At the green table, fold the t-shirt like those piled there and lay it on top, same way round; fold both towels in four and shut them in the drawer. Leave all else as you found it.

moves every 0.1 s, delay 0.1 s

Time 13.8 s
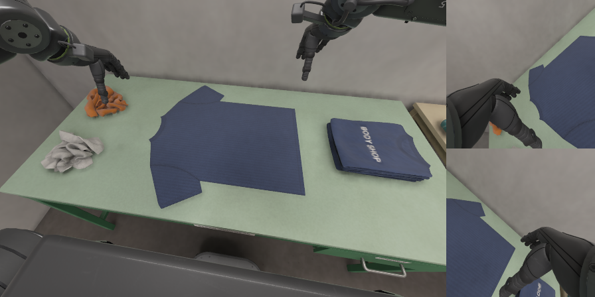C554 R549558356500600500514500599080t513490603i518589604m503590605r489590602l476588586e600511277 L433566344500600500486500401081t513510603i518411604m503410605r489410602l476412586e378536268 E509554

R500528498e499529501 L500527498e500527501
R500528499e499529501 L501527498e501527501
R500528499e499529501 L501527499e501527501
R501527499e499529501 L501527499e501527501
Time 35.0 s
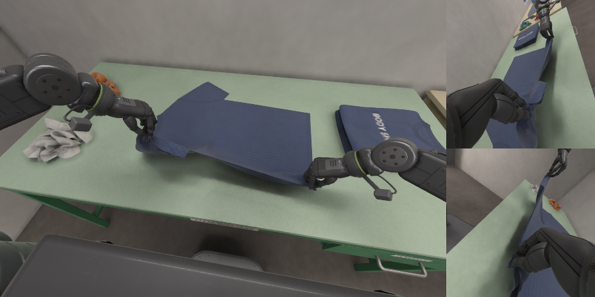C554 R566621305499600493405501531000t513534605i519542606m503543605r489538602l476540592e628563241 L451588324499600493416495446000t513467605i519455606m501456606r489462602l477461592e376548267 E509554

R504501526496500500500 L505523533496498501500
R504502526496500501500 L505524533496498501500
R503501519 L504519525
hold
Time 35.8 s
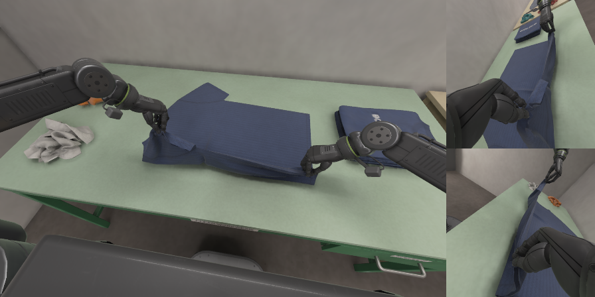C554 R568623315498599487405502531000t513534605i519542606m503543605r489538602l476540592e625568251 L453598338498599486417491445000t513467605i519455606m501456606r489462602l477461592e382550280 E509554

hold
hold
hold
hold
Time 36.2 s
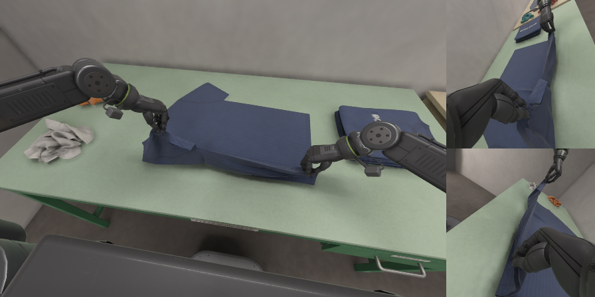C554 R568623315498599487405502531000t513534605i519542606m503543605r489538602l476540592e625568251 L453598338498599487417491445000t513467605i519455606m501456606r489462602l477461592e382550280 E509554

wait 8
R501501504498501500500 L503503510499500500500
R502503508496501500500e498503506 L506507521498499500500e513498521
R503504512494501500500e494505517 L508511530497499501500
R504505513493501500500 L509513533496498501500
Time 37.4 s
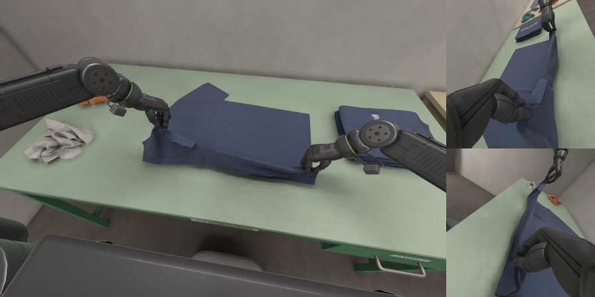C554 R568623317498599485405503532000t513534605i519542606m503543605r489538602l476540592e625568252 L454600342498599485417490445000t513467605i519455606m501456606r489462602l477461592e383549282 E509554

R503505513493501501500 L509514532496498501500
R503505512494501501500 L508514531497498501500
R503505512494501501500 L508516529497498501500e522502527
R503505512494502500500 L508516528497498501500
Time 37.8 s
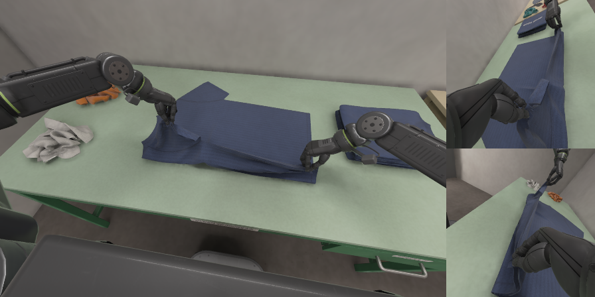C554 R569624320497597477405504532000t513534605i519542606m503543605r489538602l476540592e622569257 L457603352498598480418487444000t513467605i519455606m501456606r489462602l477461592e389549291 E509554

R503506511494502500500 L508517528497498501500
R503506511494502500500 L508518527497498501500
R503506510495501500500 L507519525498498501500
R503507510495501500500 L507519524499498501500
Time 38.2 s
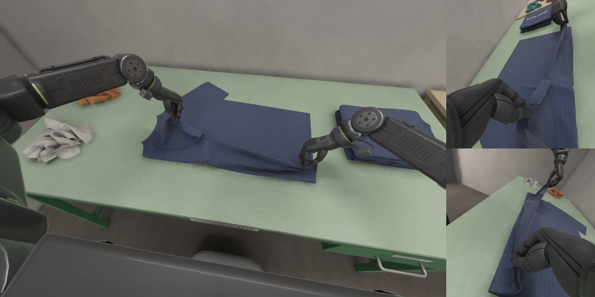C554 R570626324496595471406506534000t513534605i519542606m503543605r489538602l476540592e619571262 L459609361497597476420483443000t513467605i519455606m501456606r489462602l477461592e397551299 E509554

R502508509496501500500 L506521523500498501500
R502508509496501500500e491501514 L507522522500498501500
R502508508496501500500e491499516 L506524521500498501500
R503508508496501500500e491498516 L506524520499498501500
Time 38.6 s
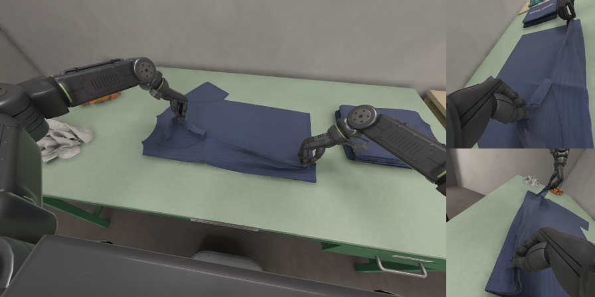C554 R571628327495594466406508534000t513534605i519542606m503543605r489538602l476540592e616572266 L461616368497597475421482441000t513467605i519455606m501456606r489462602l477461592e404554305 E509554

R502509508496501500500e490499516 L506525519499498501500
R502509508496502500500e490500514 L506524518
R502509507496502500500e489501516 L505524516500498501500
R502509506496501500500e489500515 L504523515500498501500
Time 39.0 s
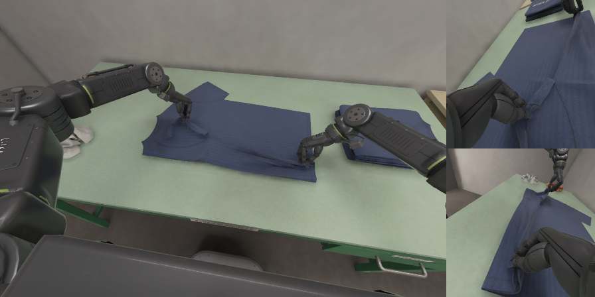C554 R571631330495592461407509535000t513534605i519542606m503543605r489538602l476540592e614571270 L463624375496596473422480440000t513467605i519455606m501456606r489462602l477461592e411558309 E509554

R502508505497501500500e490500514 L504522512
R502508505e491500513 L503520511
R501508504e493499509 L503519509
R501508504e493499509 L503518509
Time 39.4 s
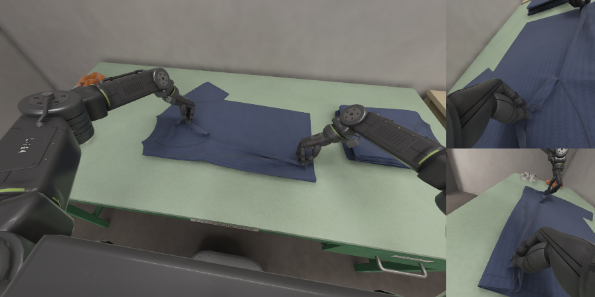C554 R572634332494591458407510536000t513534605i519542606m503543605r489538602l476540592e611571274 L464631379496596473423480439000t513467605i519455606m501456606r489462602l477461592e418563312 E509554

R501507503 L502518507
R501507502 L501517506
R500505501 L501512503
hold
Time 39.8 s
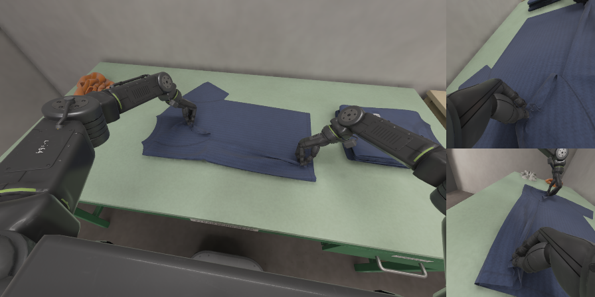C554 R573637333494591458407511536000t513534605i519542606m503543605r489538602l476540592e610571276 L465636382496596473423480439000t513467605i519455606m501456606r489462602l477461592e424567314 E509554

hold
L500500499
hold
hold
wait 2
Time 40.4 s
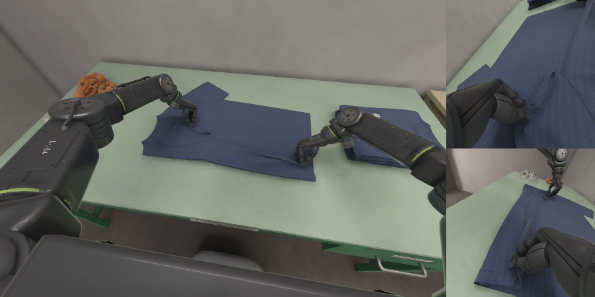C554 R572637333494591458407511536000t513534605i519542606m503542605r489538602l476540592e609572276 L465638382496596473423480439000t513467605i519455606m501456606r489462602l477461592e426568314 E509554

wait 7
R498494496502499500500 L500488493502501499500
R497488492505499500500 L500478487504501499500
R496483489507499500500 L499469481505502499500
R495482487508499499500 L498466477506502499500e462476488
R495483487508498499500 L498466474506502498500e464476487
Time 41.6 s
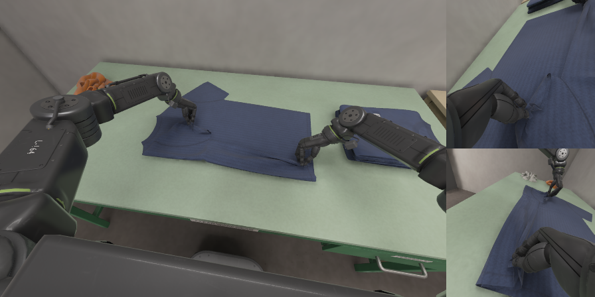C554 R572635332495592462407509535000t513534605i519542606m503543605r489538602l476540592e612570273 L465633379496597476423482439000t513467605i519455606m501456606r489462602l477461592e419565312 E509554

R495484487508498499500 L498467473506502498500
R495485486508498500500 L497468472505502498500
R495485485508499500500 L496469471505503498500
R495486484508499500500 L495469469505504498500
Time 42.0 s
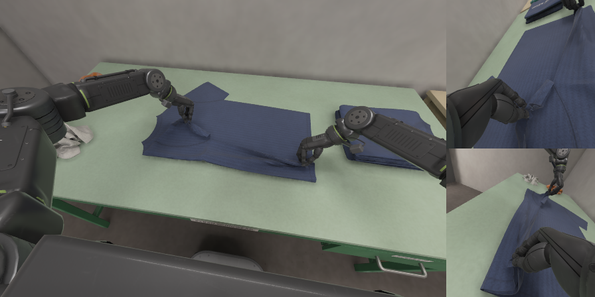C554 R571630328496595470406507534000t513534605i519542606m503543605r489538602l476540592e617567268 L465623372497599483421488440000t513467605i519455606m501456606r489462602l477461592e407557307 E509554

R495487484509499499500 L495468468505505498500
R495487483509499499500 L494467465505506499500
R495487483509499499500 L493466464505506499500
R495488482509499499500 L493467462504507499500
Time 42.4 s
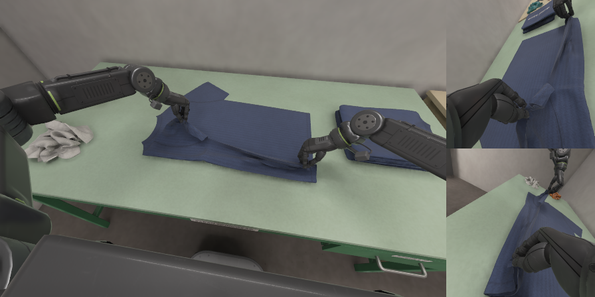C554 R569626324498598479406505534000t513534605i519542606m503543605r489538602l476540592e621565261 L463613363498599489418492443000t513467605i519455606m501456606r489462602l477461592e397553300 E509554

R495488481509498499500 L492468460504507499500
R495490480509498499500 L491471459504507498500
R494491480509498499500 L491474458504507498500
R494493480510499499500 L491480458504507499500
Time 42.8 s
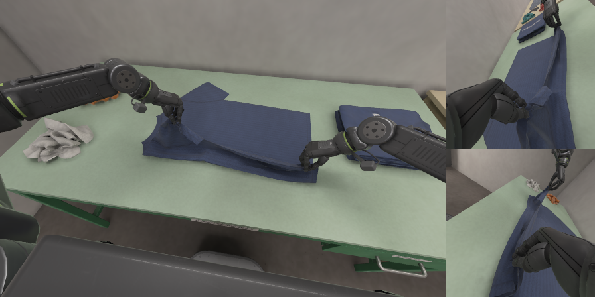C554 R568622319499599489406503533000t513534605i519543606m503543605r489538602l476540592e625562254 L461603352499600495414496449000t513467605i519455606m501456606r489462602l477461592e389550291 E509554

R495495479509499499500 L491485458504507499500
R495497479 L491491459503507499500
R495499479 L491495460502508499500
R494500479 L491498461500509500500
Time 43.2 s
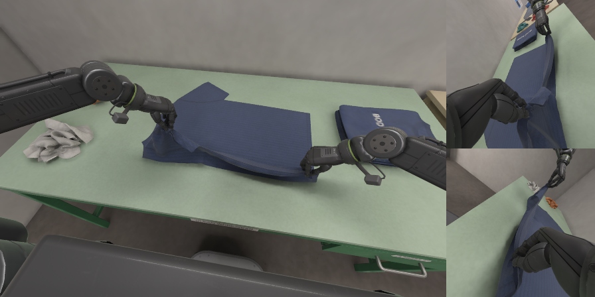C554 R566621313500600499405501532000t513534605i519543606m503543605r489538602l476540592e627561248 L458598339500600500411500455000t513466605i519455606m501456606r489462602l477461592e382549280 E509554

R494502478 L491500461500510500500
R495503478 L491500461499510500500
R495503477 L491501460499510500500
R495504476 L491502460499510500500
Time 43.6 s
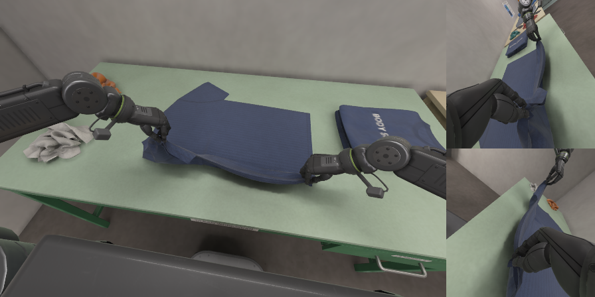C554 R565621307500600500405500532000t513534605i519543606m503543605r489538602l476540592e629560243 L456598327500600501407501464000t513466605i519455606m501456606r489462602l477461592e378550271 E509554

R494505476 L491503460500510500500
R494507476 L491503460500510500500
R494508476 L491503462500509500500
R496507482 L494503472
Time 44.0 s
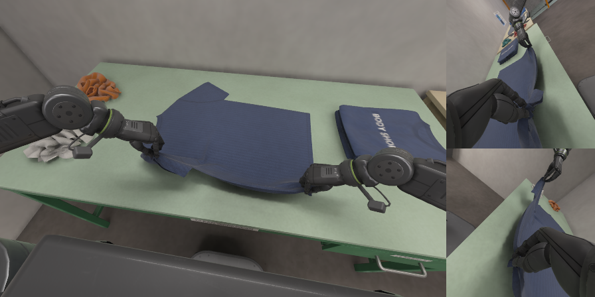C554 R563623300500600500405500532000t513534605i519543606m503543605r489538602l476540592e629559239 L453598315500600501403501474000t513466605i519455606m501457605r489462602l477461592e375550262 E509554

L496502484499504500500
hold
hold
hold
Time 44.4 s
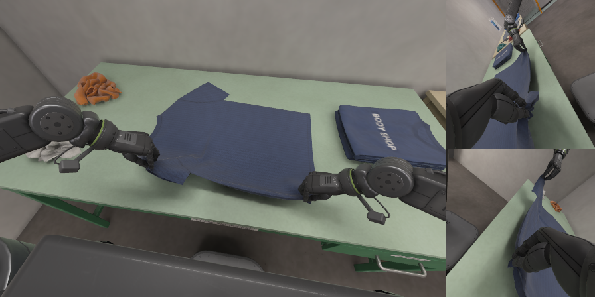C554 R562625296500600500405500532000t513534605i519543606m503543605r489538602l476540592e630559237 L451599308500600500402501480000t513466605i519455606m501457605r489462602l477461592e374550256 E509554

R500499499501500500500 L500499498
hold
hold
hold
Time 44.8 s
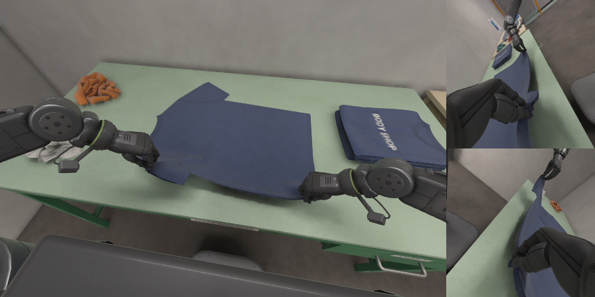C554 R562625296500600500405500531000t513534605i519543606m503543605r489538602l476540592e630559236 L451599308500600500402500480000t513466605i519455606m501457605r489462602l477461592e374550256 E509554

hold
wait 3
R501499506499500500500 L503500511500498500500
R503499513498500500500 L506500523500495500500
R504500519497500500500 L508500533500493500500
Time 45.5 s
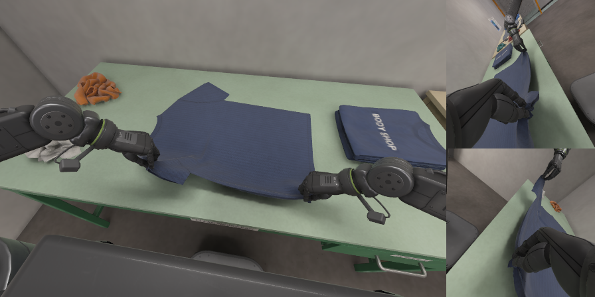C554 R562625297500600500405500531000t513534605i519543606m503543605r489538602l476540592e630559237 L452599310500600500402500479000t513466605i519455606m501457605r489462602l477461592e374550257 E509554

R505500521497500501500e497503518 L509500537500493500500
R505500520497500501500e497501518 L509501537501492500500
R506499520e499500512 L510501536501492500500e511497531
R505499519498500500500e496502518 L510501536501492500500
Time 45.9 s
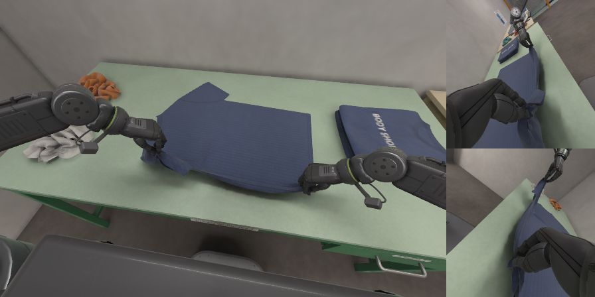C554 R564625303499600496405501531000t513534605i519543606m503543605r489538602l476540592e629560241 L454600321500600499404500471000t513466605i519455606m501457605r489462602l477461592e376550266 E509554

R505500520497500500500 L510501537501492500500e512497532
R505500520497500500500 L509502538501492500500e513498531
R505499520497500500500 L509502538501492500500e514497530
R505500519496501500500 L509504538500492501500e518499531
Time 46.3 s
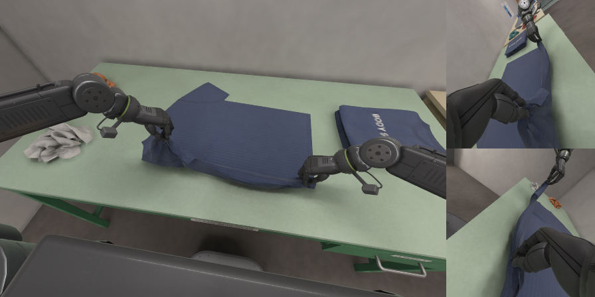C554 R565625309499600493405502531000t513534605i519543606m503543605r489538602l476540592e627561247 L457601333501600500407500463000t513466605i519455606m501457605r489462602l477461592e380550276 E509554

R505500518494501501500 L510506538498492501500e519499531
R505502519493501501500 L510509540498492501500e521500533
R504503519492501501500 L510512541497492501500e523501533
R505505519492501501500 L510515541497492501500e525502533
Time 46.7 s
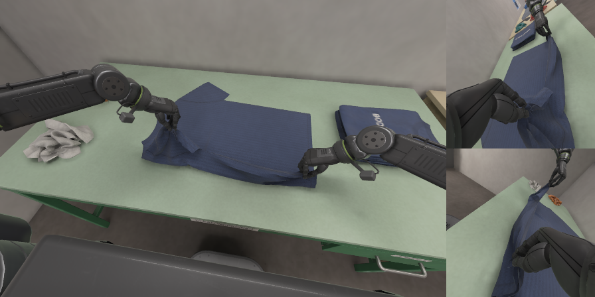C554 R567625315498599486405503532000t513534605i519543606m503543605r489538602l476540592e626562253 L460603345500600497411499455000t513466605i519455606m501457605r489462602l477461592e385549285 E509554

R504505518492501501500 L510518541497492501500
R504506517492502501500 L510520539497491501500
R504506516492502501500 L510521538497491501500
R504507515492502501500 L509522535497491501500
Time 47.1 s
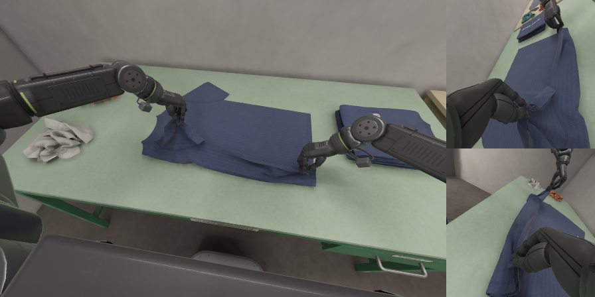C554 R568627321497597478406505533000t513534605i519542606m503543605r489538602l476540592e622564259 L463608358499600493415496448000t513466605i519455606m501457605r489462602l477461592e393550295 E509554

R504507514492501500500 L508523533498492501500
R503507513493501500500 L507523530498494501500
R502507512494501500500 L507523528499496501500
R502508511494501500500 L506524526499497501500
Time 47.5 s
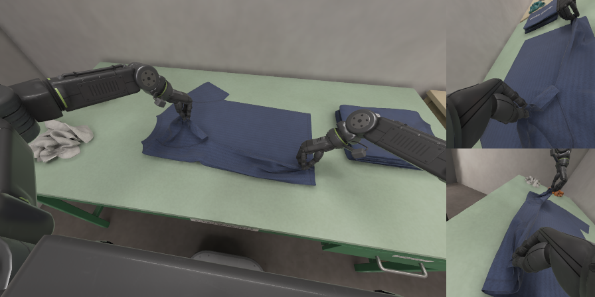C554 R569629325496595469406507534000t513534605i519542606m503543605r489538602l476540592e619566265 L466615369499599489419493441000t513466605i519455606m501457605r489462602l477461592e401553303 E509554

R502508510494501500500 L506525525
R502508510494501500500 L506526523499498501500
R502509509494501500500 L506527522500498501500
R502509509494502501500 L506528520500497501500
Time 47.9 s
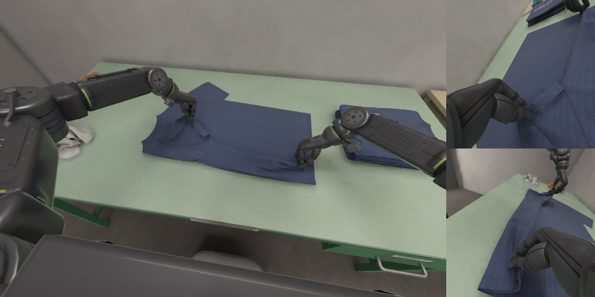C554 R570632328495593463406509534000t513534605i519542606m503543605r489538602l476540592e615568270 L468623377498599488421491440000t513466605i519455606m501457605r489462602l477461592e409558308 E509554

R502510508494502501500 L505529519e531518512
R502510507494501501500 L504530517499498500500e533519511
R501510505494501500500 L504530515499498500500
R500507503 L503522510
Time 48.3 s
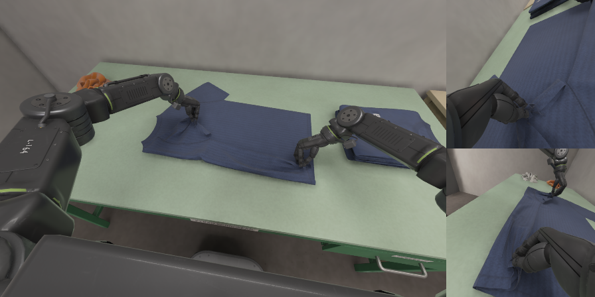C554 R570635331494590457407510535000t513534605i519542606m503542605r489538602l476540592e611570275 L469633383498599486422490438000t513466605i519455606m501457605r489462602l477461592e418564312 E509554

hold
L500504501
hold
hold
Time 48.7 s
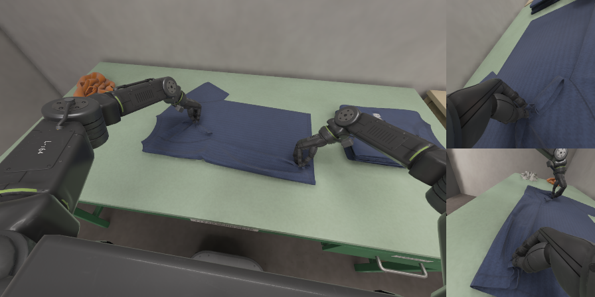C554 R570637332494589454407512535000t513534605i519542606m503542605r489538602l476540592e609572277 L470637385498599486423490437000t513466605i519455606m501457605r489462602l477461592e424567313 E509554

hold
Rt506538477i495476487m501490495 Lt506460475i496526486m503510494l500499500
Rt503525487i497487494m501499498r499508502l498506501 Lt504473486i498515493m502503497r499492502l498494501
R500499499t500497499i499509500m500511500r498520502l497521502 Lt501502498i499492500m502486500r498480502l497479502
Rt500477500i498526500m500527501r499526501l499528501 Lt500524500i499476500m501475501r499470500l499472501
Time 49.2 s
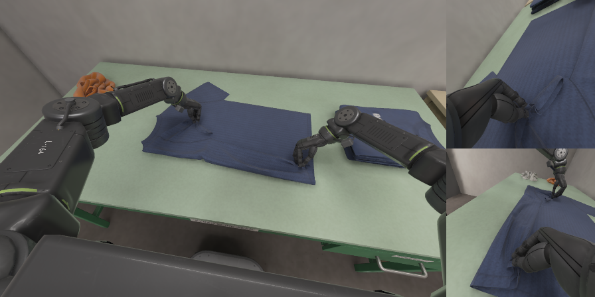C554 R570637332494589454407512535000t513534605i521543606m503544605r489542603l475543593e608572277 L470637385498599486423490437000t513465605i519453607m501455605r489458603l476457592e424568313 E509554

Rt500471500i496527499m500525500r501521499l502525499 Lt500530500i499478499m501480500r501475499l502475499
Rt500476500i498521499 Lt500526500i499481498m502485500r502487498
R500500499t500490499r501509499l502507498 Lt500511499i500493498m501493499r501494499l502493498
Ri500502500l501503499 Lt500502500l501497499
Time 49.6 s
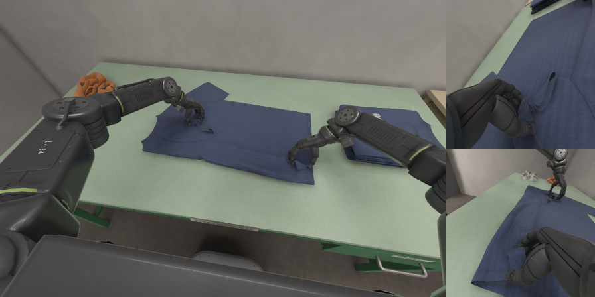C554 R571637332494589454407512535048t513509604i518570605m503570605r489566603l476571593e608572277 L470637385498599486423490437049t513492605i518430605m503431606r489431603l476429592e424567313 E509554

Lt500499500m500499500
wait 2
R500499500
L500499499
R500498500 L500498500
R500498501e496497507
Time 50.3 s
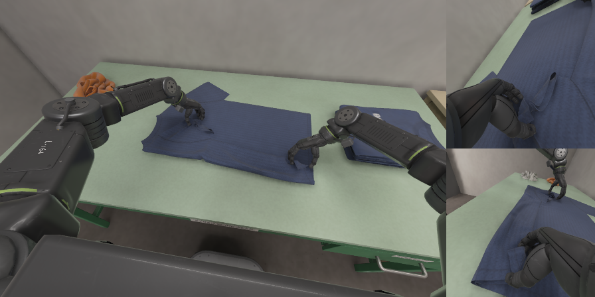C554 R571637332494589454407512535050t513508604i518570605m503571605r489571603l477573592e608572277 L470637385498599486423490437050t513492604i518429605m503429606r489429602l477427592e424567313 E509554

R500498501e496495508 L500498500
R500498501e497494506 L500498500
R500497502e496497507 L500498500
R500497503500500500500e495497506 L500497501
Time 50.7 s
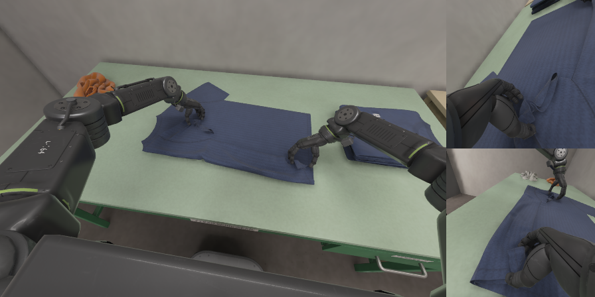C554 R571637332494589454407512535050t513508604i518570605m503571605r489571603l477573592e608570278 L470637386498599486423490437050t513492604i518429605m503429606r489429602l477427592e425568313 E509554

R501496504 L501496501
R501496505 L501496502
R502495506 L501495502
R502494506 L501494503
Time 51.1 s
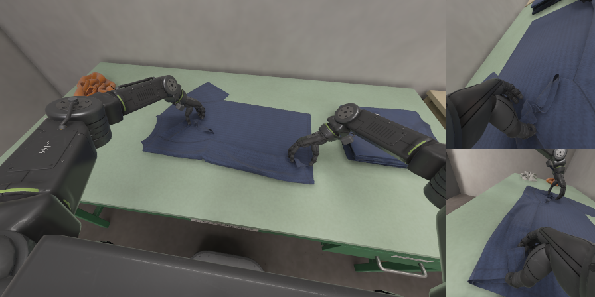C554 R571636334494588454407512535050t513508604i518570605m503571605r489571603l477573592e607570279 L470636387498599486423490437050t513492604i518429605m503429606r489429602l477427592e426567314 E509554

R502492507504501499500 L500493503502497500500
R502491507509502498500 L500492502503494500500
R503489507513503497500 L500490502504492500500
R503487507514503497500 L501488502504492500500
